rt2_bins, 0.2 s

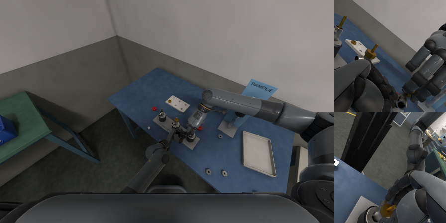R 434 -153 126, 1 1 -100, -70 72 0, 32, tips 17 22 124, 26 71 125, 6 71 124, -13 40 67. L 427 -115 86, 9 -96 -26, -100 -9 0, 0, tips 23 -44 81, 24 -48 124, 6 -44 75, -13 -40 67. Base. Head 0 52. Camera 126 -1 696, 62 0 -79, 0 -100 0

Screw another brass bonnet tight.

0 128 128 127 128 129 214 170 128 128 128 128 128 128 128 128 128 128 128 128 128 128 128 128 128 128 255 128 128 128 128 128 128 128 128 128 128 128 128 128 128 128 128 128
